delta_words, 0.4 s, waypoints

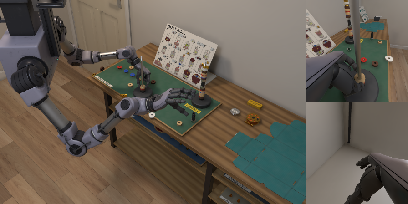R 129 874 992, 92 18 -35, 17 -98 -8, 96, tips 15 -12 123, 26 105 124, 5 106 125, -16 106 122, -40 102 103. L -81 1286 1635, -11 87 -48, -99 -9 8, 14, tips 15 -26 124, 22 -65 125, 5 -45 62, -12 -43 55, -28 -40 51. Base. Camera 1369, -1 66 75, 100 1 0

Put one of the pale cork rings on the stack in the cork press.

Ri500500500r500500500 L right 0 tipaway 0 open 3t500502500i500498500m500500500r500500500l500500500 B500500500
